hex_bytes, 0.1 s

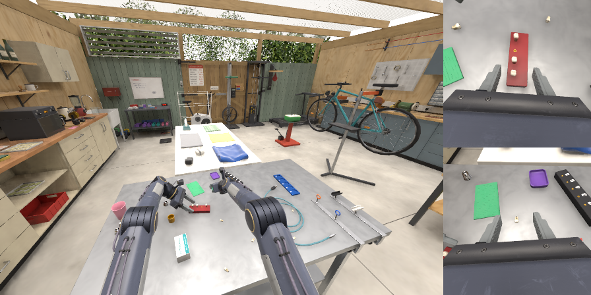R -35 603 729, -36 58 73, 90 0 44, 58. L -167 654 613, 72 70 2, 3 0 -100, 58. Base. Camera 691, 0 43 90, 100 0 0

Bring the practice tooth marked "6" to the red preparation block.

7E68018397FA80A7F5C457E280282D80080080079F800800800
